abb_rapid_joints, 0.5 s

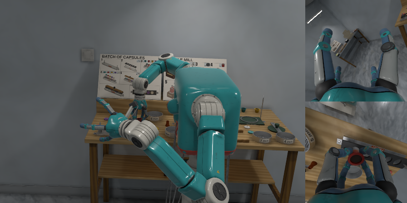R joints 47 86 -61 137 79 -76 91, 303 -335 102, 1 1 -100, 89 -46 0, 27, tips 0 -20 122, 19 0 123, 0 20 123, -20 0 123. L joints 1 54 34 123 -72 56 -115, 418 376 384, 72 -69 -7, -69 -72 2, 126, tips 0 73 123, 73 0 123, 0 -73 123, -73 0 123. Torso joints 461. Base. Camera 255 1508 844, -1 -95 -32, -100 0 4
T_ROB_R: MoveAbsJ [47.3,86.1,-60.7,136.7,78.8,-75.8,90.7], vmax, fine, tool0;
T_ROB_R: g_MoveTo 26.5;
T_ROB_R: Set_thumb [0.0,-20.4,122.3];
T_ROB_R: Set_index [19.2,0.0,122.7];
T_ROB_R: Set_middle [0.0,19.5,122.6];
T_ROB_R: Set_ring [-20.0,0.0,122.8];
T_ROB_L: MoveAbsJ [0.8,53.8,34.4,122.6,-72.2,56.0,-115.3], vmax, fine, tool0;
T_ROB_L: g_MoveTo 126.1;
T_ROB_L: Set_thumb [0.0,72.7,123.1];
T_ROB_L: Set_index [72.8,0.0,123.1];
T_ROB_L: Set_middle [0.0,-72.8,123.1];
T_ROB_L: Set_ring [-72.8,0.0,123.1];
Set_torso [460.8];
Set_base [0.0,0.0,0.0];

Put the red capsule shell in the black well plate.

T_ROB_R: MoveAbsJ [47.2,86.1,-60.7,136.7,78.8,-75.8,91.0], vmax, fine, tool0;
T_ROB_R: g_MoveTo 10.4;
T_ROB_R: Set_thumb [0.0,-18.6,122.0];
T_ROB_R: Set_index [14.4,0.0,121.2];
T_ROB_R: Set_middle [0.0,16.3,121.4];
T_ROB_R: Set_ring [-15.7,0.0,121.4];
Set_base [-0.1,-0.1,0.1];
